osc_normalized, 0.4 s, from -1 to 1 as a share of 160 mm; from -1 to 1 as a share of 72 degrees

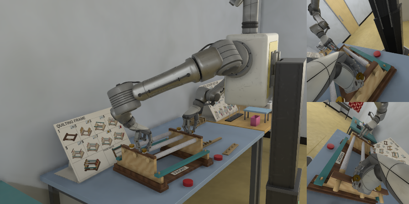R 421 -273 180, -1 0 -100, 49 87 -1, 16, tips 16 34 134, 27 66 135, 5 67 135, -11 47 60. L 528 92 180, 0 -1 -100, 57 82 -1, 17, tips 16 -33 134, 24 -68 136, 6 -64 134, -11 -47 60. Base. Camera -211 1291 739, 48 -85 -22, -87 -49 -3

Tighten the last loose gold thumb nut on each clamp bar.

[-0.003, -0.004, 0.000, -0.005, 0.001, -0.052, 0.97, 0.000, 0.000, 0.000, 0.000, 0.000, 0.000, 0.000, 0.000, 0.000, 0.000, 0.000, 0.000, -0.001, -0.002, 0.000, 0.000, 0.000, 0.000, 0.96, -0.006, 0.000, 0.000, 0.000, 0.000, 0.000, 0.000, 0.000, 0.000, 0.000, 0.000, 0.000, 0.000, 0.000, 0.000]
